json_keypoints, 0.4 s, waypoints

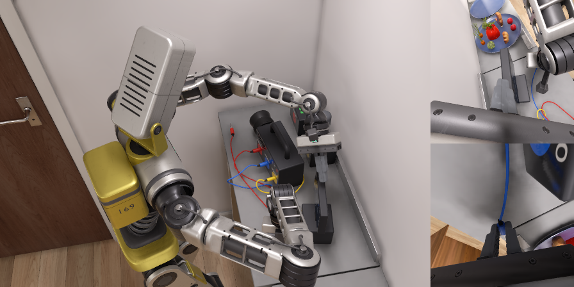R 290 -301 901, -20 -36 -91, 79 -61 7, 12. L 453 -242 1112, -21 -66 -72, -64 65 -41, 0. Base. Camera -77 -821 2186, 23 60 -77, 89 -44 -8
{"right": {"points": [313.7, -257.9, 1010.3, 277.2, -291.6, 899.8, 303.0, -311.3, 902.1]}, "left": {"points": [478.6, -162.5, 1198.3, 446.8, -235.5, 1108.1, 459.5, -248.5, 1116.3]}, "base": [0.0, 0.0, 0.000]}

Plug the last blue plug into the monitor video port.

{"right": {"points": [309.0, -228.2, 1030.2, 285.6, -277.5, 922.9, 305.4, -281.3, 922.2]}, "left": {"points": [479.4, -163.2, 1190.3, 446.5, -236.9, 1100.9, 460.8, -249.0, 1107.9]}, "base": [-0.1, 0.0, 0.000]}
